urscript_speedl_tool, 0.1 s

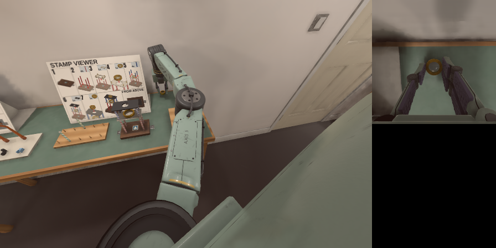R -151 468 720, -5 97 24, 98 0 21, 33. Base. Camera 515, 0 74 67, 100 0 0

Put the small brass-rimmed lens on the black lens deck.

speedl(in_tool([0.030, -0.015, -0.231, 0.00, 0.00, 0.00]), a=5)
rq_move(255)
set_base([0.000, 0.000, 0.00])
